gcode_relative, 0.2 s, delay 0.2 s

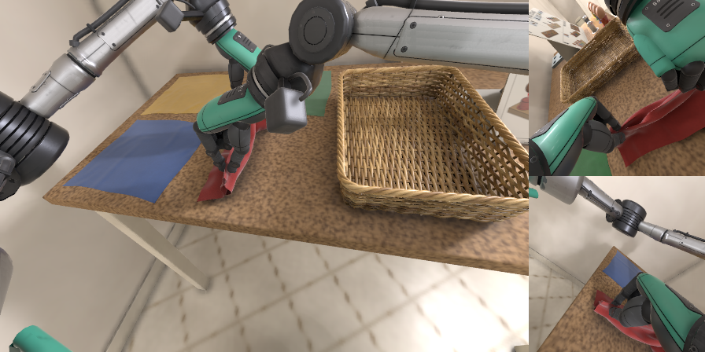R 437 208 865, -3 20 -98, -14 97 20, 0, tips 15 40 125, 16 54 126, 7 45 63, -10 43 56, -22 42 51. L 598 233 867, -3 19 -98, -15 97 20, 0, tips 15 -38 125, 16 -52 126, 7 -45 63, -10 -43 55, -22 -42 51. Base. Head 22 28. Camera 242 35 1097, 59 33 -73, 35 -93 -14

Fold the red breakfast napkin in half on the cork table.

T1 G91 G1 X1.6 Y-15.5 Z-10.7 A2.4 B0.3 C0.0 S0.0
T2 G91 G1 X1.5 Y-15.7 Z-11.0 A2.1 B0.5 C0.0 S0.4
